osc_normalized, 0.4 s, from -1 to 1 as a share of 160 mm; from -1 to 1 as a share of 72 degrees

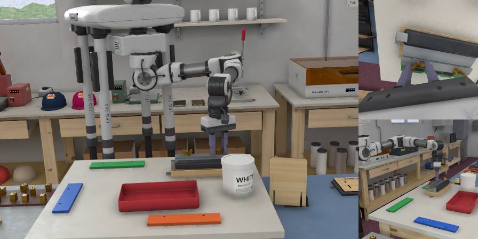R 736 41 908, 0 -1 -100, -7 -100 1, 32. Camera 1985 -743 1422, -86 44 -26, 46 89 -4

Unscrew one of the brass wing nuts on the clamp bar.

[0.012, 0.002, 0.006, 0.000, 0.000, 0.000, 0.14]
